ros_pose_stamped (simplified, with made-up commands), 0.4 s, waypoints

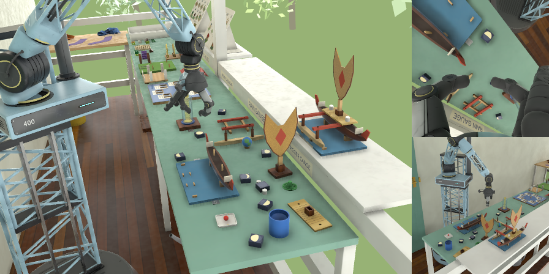R 308 525 168, -1 0 -100, -98 -17 1, 42, tips 0 -34 158, 30 121 160, 0 31 160, -30 121 160. Camera 1463 -458 781, -67 60 -43, 69 73 -6
pose: {position: {x: 0.3077, y: 0.5247, z: 0.1677}, orientation: {x: 0.766, y: -0.642, z: -0.004, w: 0.001}}
gripper: {position: 0.0417}
thumb: {thumb_x: 0.0000, thumb_y: -0.0336, thumb_z: 0.1575}
index: {index_x: 0.0303, index_y: 0.1214, index_z: 0.1599}
middle: {middle_x: 0.0000, middle_y: 0.0314, middle_z: 0.1600}
ring: {ring_x: -0.0303, ring_y: 0.1214, ring_z: 0.1599}

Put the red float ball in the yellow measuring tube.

pose: {position: {x: 0.4388, y: 0.4415, z: 0.1513}, orientation: {x: 0.807, y: -0.591, z: 0.001, w: 0.002}}
gripper: {position: 0.0419}
thumb: {thumb_x: 0.0000, thumb_y: -0.0334, thumb_z: 0.1576}
index: {index_x: 0.0303, index_y: 0.1245, index_z: 0.1568}
middle: {middle_x: 0.0000, middle_y: 0.0321, middle_z: 0.1593}
ring: {ring_x: -0.0303, ring_y: 0.1245, ring_z: 0.1568}
